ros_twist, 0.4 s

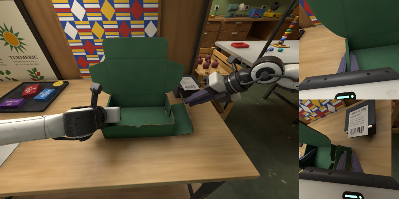R 496 -272 839, 49 41 -77, -14 -83 -53, 19. L 559 63 801, 77 -13 -63, -17 -99 0, 9. Base. Camera 152 -18 1183, 75 -17 -64, -22 -98 0

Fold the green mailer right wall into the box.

right_twist: {linear: {x: 0.018, y: 0.112, z: 0.059}, angular: {x: 0.08, y: -0.05, z: -0.03}}
right_gripper: {position: 0.034}
left_twist: {linear: {x: 0.000, y: 0.000, z: 0.000}, angular: {x: 0.00, y: 0.00, z: 0.00}}
left_gripper: {position: 0.009}
cmd_vel: {linear: {x: 0.000, y: 0.000}, angular: {z: 0.000}}
